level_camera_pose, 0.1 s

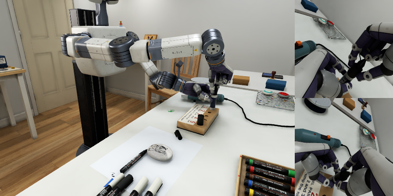R 282 234 723, 0 100 0, 72 0 70, 8, tips 15 31 124, 15 63 126, 7 44 68, -10 40 60, -21 40 54. L 280 275 728, 49 34 -80, -85 0 -52, 8, tips 15 -31 124, 15 -61 125, 6 -45 62, -10 -43 56, -22 -42 51. Base. Camera 350, 0 35 94, 100 0 0
R570559431500600500572500570008t500500500i500500500m500500500r500500500l500500500 L570569432549534420415500448008t500500500i500500500m500500500r500500500l500500500 B500500500

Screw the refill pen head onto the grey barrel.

R571559431500600500584500555000t501508498i501490497m500500498r500500498l500500499 L570569432549535420415500448000t501488496i501511497
